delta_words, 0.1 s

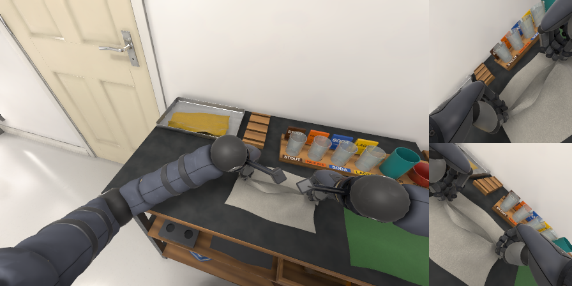R 267 477 252, 0 100 -2, 20 2 98, 0, tips 17 52 122, 21 66 125, 3 54 125, -13 56 121, -27 58 109. L 99 478 335, 1 100 2, -53 3 -85, 0, tips 16 -32 123, 22 -46 124, 8 -46 125, -13 -47 122, -28 -49 110. Base. Head 7 46. Camera 522, 0 72 70, 100 0 0

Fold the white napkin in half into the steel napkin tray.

R up 7 tipaway 1t501523487i500485495m501494497r500500500l500500500 L left 1 up 8 away 1 tipnear 1 tipleft 1t503473489i496515492m498507496r500500500l500500500 B500500500
